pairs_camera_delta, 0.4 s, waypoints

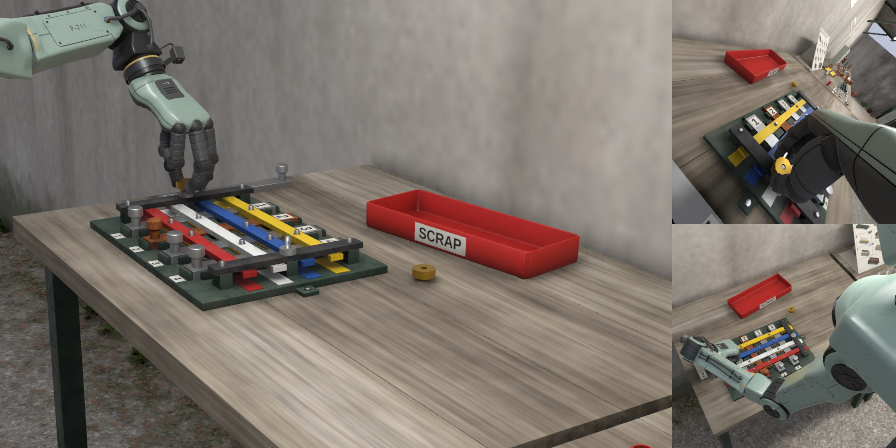R -232 -70 1710, -1 95 30, 72 22 -66, 22, tips 20 34 148, 31 75 150, 8 77 150, -13 50 71. Base. Camera 501, 1 -95 -30

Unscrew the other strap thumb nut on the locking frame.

position x=+1 y=+0 z=+0 rotation rx=+0.5 ry=-24.8 rz=-7.8 grip=-15 thumb thumb_x=+1 thumb_y=+18 thumb_z=-5 index index_x=-2 index_y=-9 index_z=-3 middle middle_x=-1 middle_y=-11 middle_z=-4 ring ring_x=+0 ring_y=+1 ring_z=-3 | base forward=+0 left=+0 turn_left=+0.0
